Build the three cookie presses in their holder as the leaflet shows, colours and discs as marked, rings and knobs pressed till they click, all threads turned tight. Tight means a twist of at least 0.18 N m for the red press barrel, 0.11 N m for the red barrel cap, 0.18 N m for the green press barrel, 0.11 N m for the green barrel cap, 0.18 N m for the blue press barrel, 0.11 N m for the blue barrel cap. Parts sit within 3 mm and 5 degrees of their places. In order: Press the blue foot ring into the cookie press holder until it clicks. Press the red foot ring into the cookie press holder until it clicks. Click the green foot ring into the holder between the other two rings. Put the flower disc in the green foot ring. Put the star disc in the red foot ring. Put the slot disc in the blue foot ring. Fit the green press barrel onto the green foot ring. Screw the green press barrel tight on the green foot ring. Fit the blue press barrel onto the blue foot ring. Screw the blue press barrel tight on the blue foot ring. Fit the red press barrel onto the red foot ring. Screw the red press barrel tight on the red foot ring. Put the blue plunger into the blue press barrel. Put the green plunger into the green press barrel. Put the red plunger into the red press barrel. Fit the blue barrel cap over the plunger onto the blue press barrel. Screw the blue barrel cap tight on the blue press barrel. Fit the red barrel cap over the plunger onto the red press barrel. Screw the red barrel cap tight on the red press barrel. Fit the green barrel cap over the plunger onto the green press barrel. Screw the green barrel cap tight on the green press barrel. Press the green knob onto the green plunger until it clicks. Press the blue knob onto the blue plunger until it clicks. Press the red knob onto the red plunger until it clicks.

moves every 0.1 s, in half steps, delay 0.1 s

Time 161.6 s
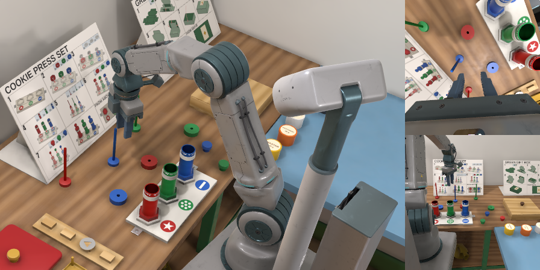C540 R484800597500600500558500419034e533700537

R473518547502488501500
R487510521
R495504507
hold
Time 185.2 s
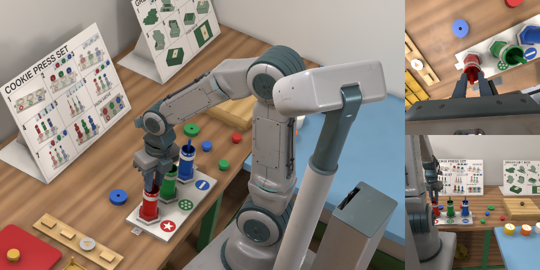C540 R510809553500600499576500566022e563688521

hold
R500490500
R500476500
R500454500500498500500
R494444504500494500517
R473466519500476500500
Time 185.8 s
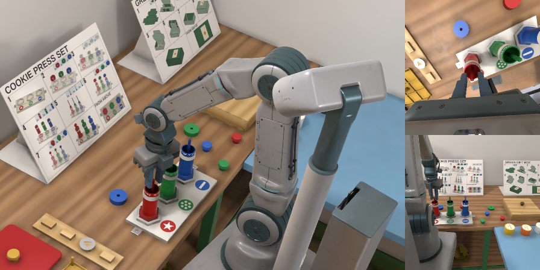C540 R510803553500600499575500566023e568688518

R448506537500454500533
R431554549501430498500
R429586550500414500506
R435606546500410500500
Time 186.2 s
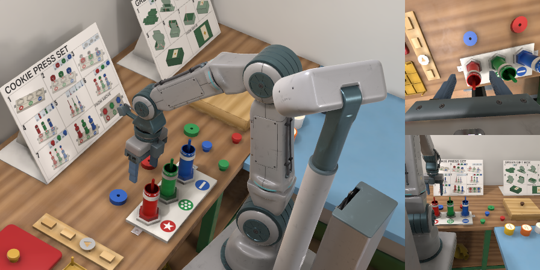C540 R501804559500600500553500585070e558689523

R441610542502418501500
R456588532502446501500
R473558519501474503500
R488528508
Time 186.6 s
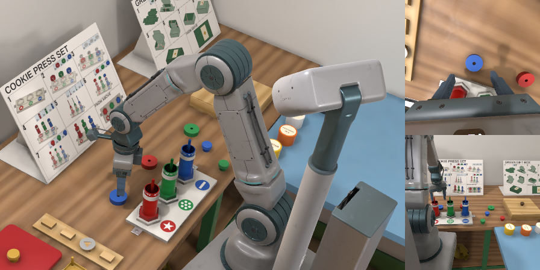C540 R488826568501600500500500600074e535700539

hold
hold
hold
R500512500
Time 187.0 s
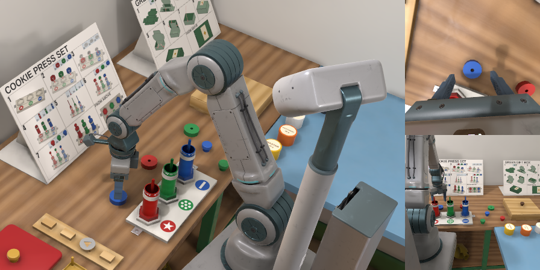C540 R487828568500600500498500600074e534701540

R500526500500500500496
R500542500
R500550500500500500494
R500542500
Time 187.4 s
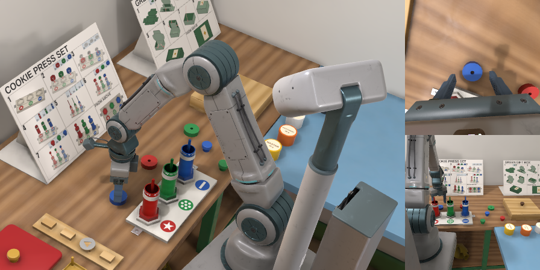C540 R487833568500600500498500600070e531703542

R500528500
R502512501
R502504501
R500500500
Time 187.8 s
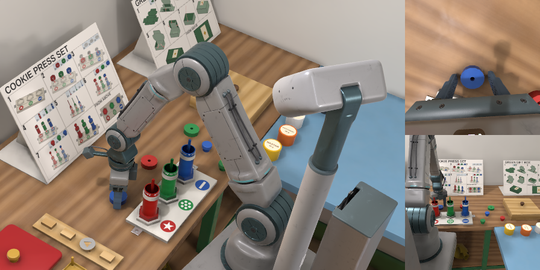C540 R487839568500600500498500600064e528706544

R500500500500500500479
hold
R500500500
hold
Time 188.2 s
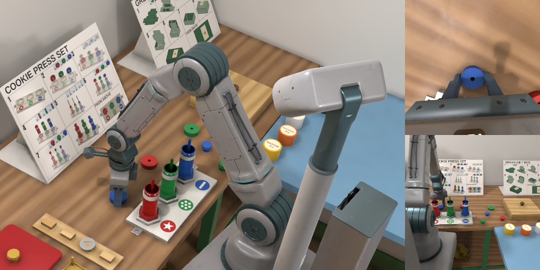C540 R487839568500600500498500600048e528706544

hold
R500500500500500500494
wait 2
R500490500
R501476503500498500500
R503452514500492500500
R509432530500482500500
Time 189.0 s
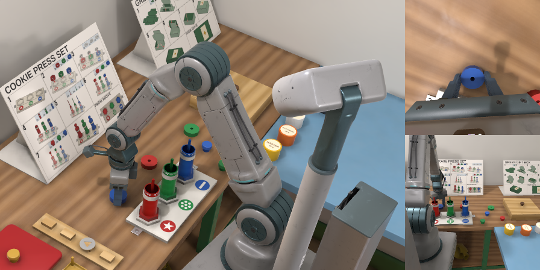C540 R487836569500600500497500600048e531704543

R531412546500468500500
R558404553501454498500
R581402554499442497500
R595408553499436497500
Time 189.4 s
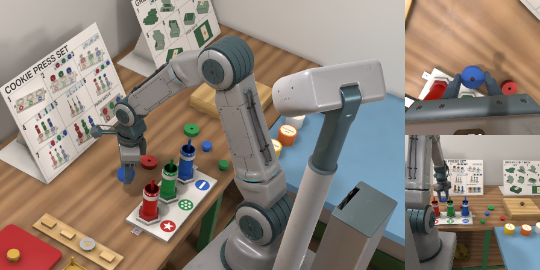C540 R495818578500600500472500596048e547696541

R604416552498436499500
R609424550498438499500
R614438548500446500500
R610456544501456498500
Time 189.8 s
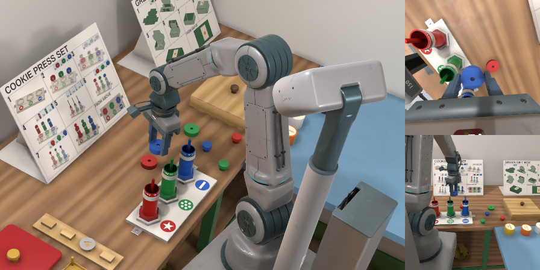C540 R514803587500600499437500578048e560691536

R587480530501474498500
R557500520
R527508509
R509506504
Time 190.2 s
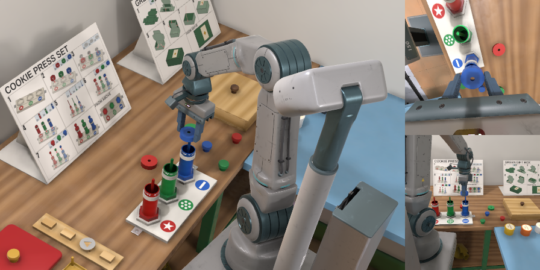C540 R532798594500600500423500563048e567689531

R500502500500498500500
R500500500
hold
R500500500
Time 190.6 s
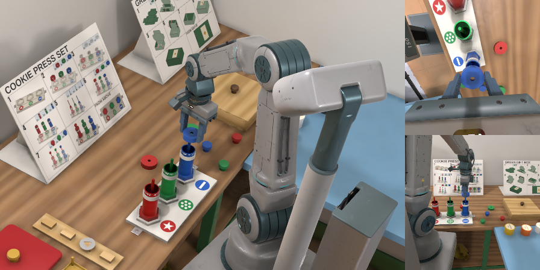C540 R533799594500600500422500563048e567689532

R498506499
R498516499
R497526501
R496530500
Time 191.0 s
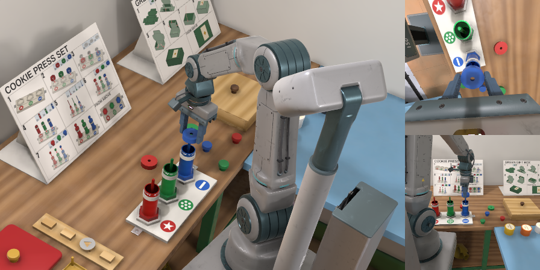C540 R532800594500600500422500563048e567690532

R496530498
R499530497
R500528500
R499524502
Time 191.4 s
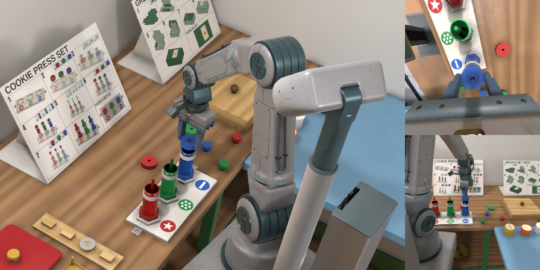C540 R532806594500600500422501563048e565691536

R500518500
R500512500
hold
hold
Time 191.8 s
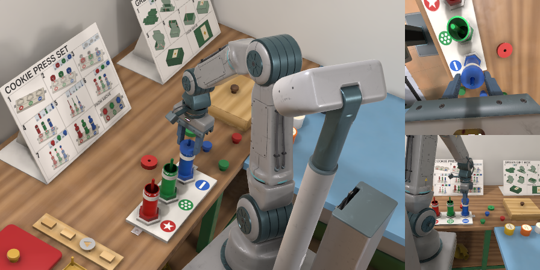C540 R532810594500600500422500563048e564691539

hold
hold
R500506500
R500512500
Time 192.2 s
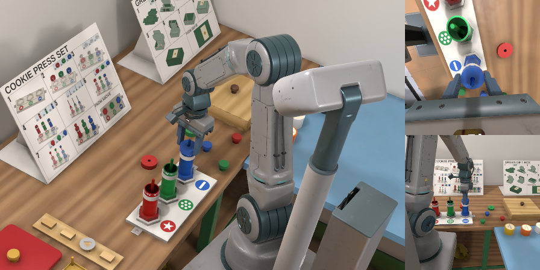C540 R532810594500600500422500563048e563692539

R500512500
hold
hold
R498508499499500502490
hold
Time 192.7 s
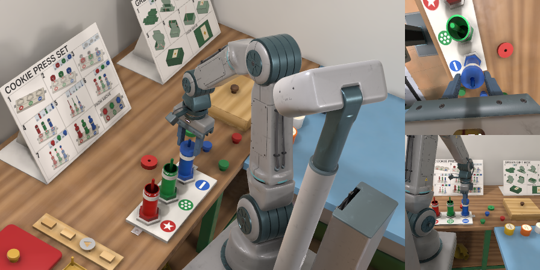C540 R532811594500600500422500563048e563692539

R498506499500522500500
R500506500500560500500
R500506500500588500500
R500506500500600500500
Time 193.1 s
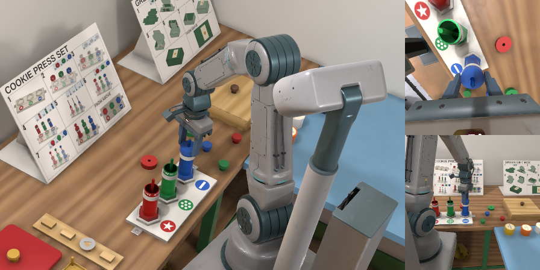C540 R532811594500600500448500586048e563692539

R500504500500602500500
R500506500500602500500
R500506500500602500500
R500506500500602500500
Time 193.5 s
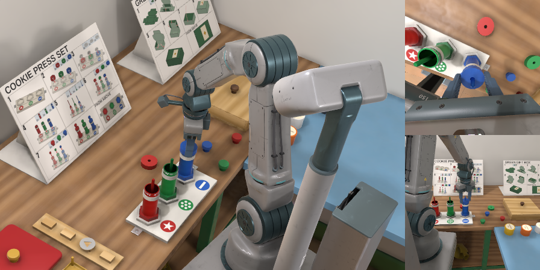C540 R532811594500600500508500600048e561692538

R500504500500602500500
R500506500500602500500
R500506500500602500500
R500506500500602500500
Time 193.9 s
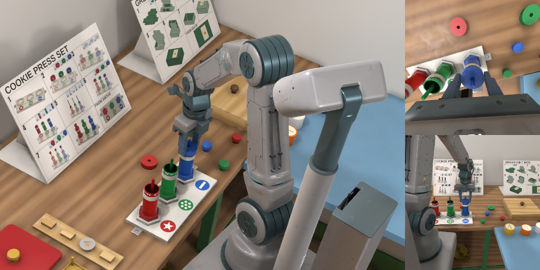C540 R532811594500600500577500564048e559692537

R500504500500604500500
R500504500500604500500
R500506500500602500500
R500506500500602500500
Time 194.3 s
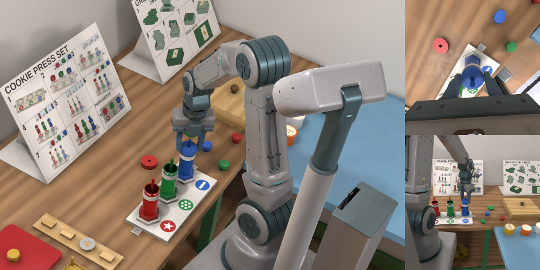C540 R532811594500600499600500507048e558692537

R500506500500602500500
R500504500500602500500
R500504500500602500500
R498504499500602500500
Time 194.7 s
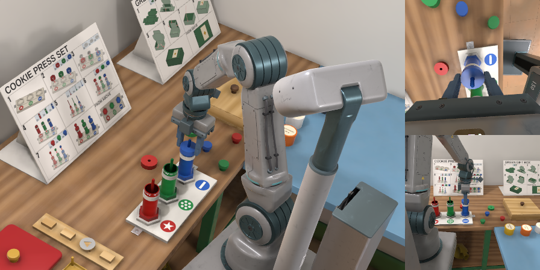C540 R532811594500600499580500440048e556692536

R498506499500602500500
R500506500500602500500
R500504500500602500500
R500504500500602500500
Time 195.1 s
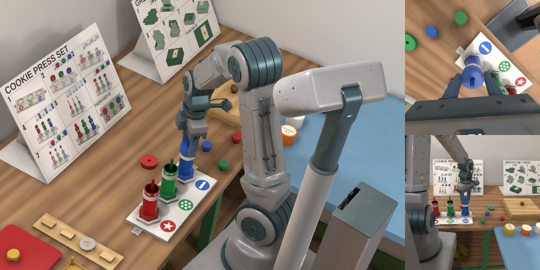C540 R532811594500600499513499401048e553692534

R500506500500602500500
R500506500500598500500
R500504500500582500500
R500504500500562500500
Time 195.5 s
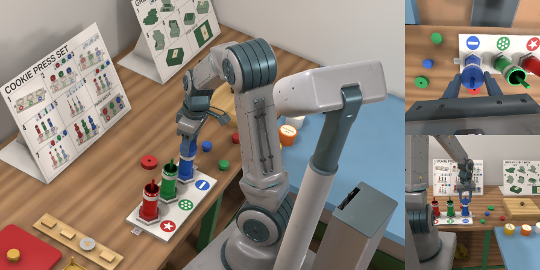C540 R532811594500600499449499414048e550693533

R500504500500534500500
hold
hold
R500504500500500500510
